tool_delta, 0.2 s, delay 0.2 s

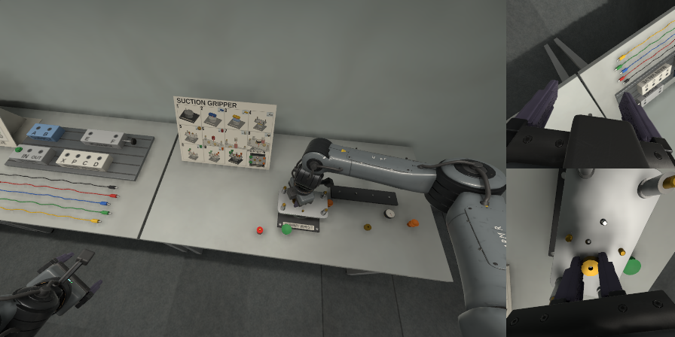R 164 744 275, 0 100 0, 33 0 -95, 25. L -454 607 23, -32 88 35, -64 -47 61, 94. Base. Camera 850, 0 87 49, 100 0 0

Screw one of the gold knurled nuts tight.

R499499500500500606475 L500501500 B500500500
